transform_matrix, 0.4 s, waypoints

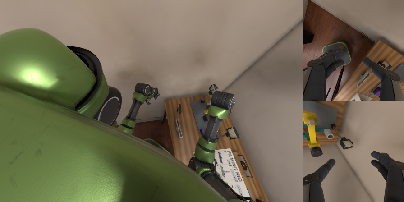R 601 -106 410, 76 19 -62, 21 83 52, 87, tips 0 -53 146, 12 50 147, -12 51 147. L 404 261 233, 0 0 -100, 93 -37 -1, 46, tips 0 32 145, 12 -31 146, -12 -31 147. Base. Camera 83 37 1029, 35 25 -90, 58 -81 0
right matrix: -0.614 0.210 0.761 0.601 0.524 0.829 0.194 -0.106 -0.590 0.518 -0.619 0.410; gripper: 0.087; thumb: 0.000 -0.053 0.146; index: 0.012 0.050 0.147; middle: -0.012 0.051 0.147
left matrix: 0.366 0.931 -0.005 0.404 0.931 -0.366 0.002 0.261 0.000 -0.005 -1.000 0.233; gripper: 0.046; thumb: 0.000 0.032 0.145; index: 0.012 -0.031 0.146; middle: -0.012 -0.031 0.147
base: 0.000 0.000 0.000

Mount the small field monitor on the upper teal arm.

right matrix: -0.764 -0.004 0.646 0.603 0.209 0.945 0.253 -0.052 -0.611 0.328 -0.720 0.332; gripper: 0.055; thumb: 0.000 -0.036 0.146; index: 0.012 0.034 0.147; middle: -0.012 0.033 0.147
left middle: -0.012 -0.031 0.146
base: 0.000 0.000 0.001
